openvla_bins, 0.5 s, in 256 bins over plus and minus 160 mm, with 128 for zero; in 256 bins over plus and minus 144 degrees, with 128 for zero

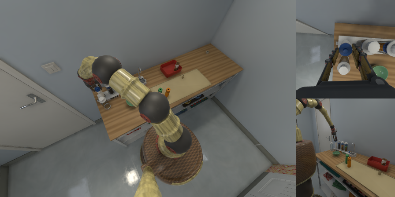R -465 -91 995, -15 27 95, 82 -51 27, 48. Base. Camera 1054, 1 -47 -88

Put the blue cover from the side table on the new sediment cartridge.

123 129 144 128 128 128 75 128 128 128
